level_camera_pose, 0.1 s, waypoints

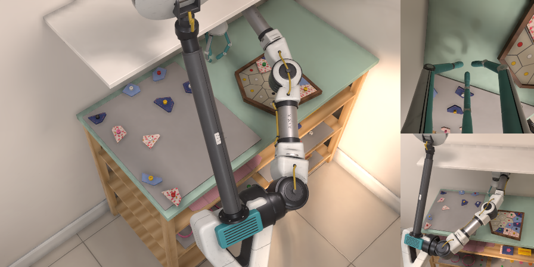R 52 1380 1354, -6 100 1, 51 4 -86, 24, tips 0 -18 199, 16 9 200, -16 9 200. Base. Camera 1445, 0 81 58, 100 0 0
R513845588494600501551504414024t500500500i500500500m500500500 B500500500

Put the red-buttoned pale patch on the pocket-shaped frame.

R492845584491599505522507403024m501499500
